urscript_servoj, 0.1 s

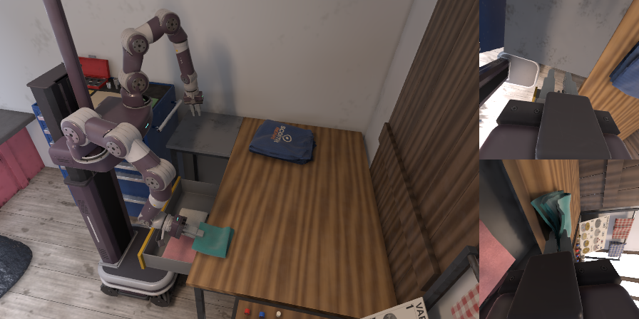R joints 10 95 26 86 -10 -99 -94, 457 -218 832, 95 1 -30, 30 0 95, 10. L joints 47 12 44 113 112 -2 -60, 259 417 1011, 8 14 -99, 98 16 10, 20. Torso joints 856. Base. Camera 726 -943 1865, -12 76 -64, 98 19 3
servoj([0.1669, 1.6496, 0.4559, 1.5066, -0.1690, -1.7320, -1.6432]) # right
rq_move(228) # right
servoj([0.8266, 0.2156, 0.7751, 1.9769, 1.9586, -0.0425, -1.0468]) # left
rq_move(201) # left
set_torso([0.856])
set_base([0.000, 0.000, 0.0000])

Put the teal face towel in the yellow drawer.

servoj([0.1720, 1.5228, 0.4648, 1.6233, -0.1815, -1.6502, -1.6320]) # right
rq_move(240) # right
set_base([0.000, 0.000, 0.0001])
